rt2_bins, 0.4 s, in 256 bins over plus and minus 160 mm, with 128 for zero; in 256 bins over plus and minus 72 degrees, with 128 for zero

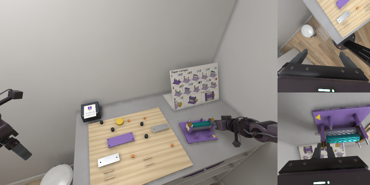R 447 -612 108, 69 -12 -71, 17 98 1, 19. L 453 270 351, 0 0 -100, -71 -70 0, 110. Base. Camera 136 -30 739, 73 -25 -64, -32 -95 0

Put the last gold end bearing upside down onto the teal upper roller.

0 128 128 126 128 128 128 232 128 128 128 128 128 128 0 128 128 128
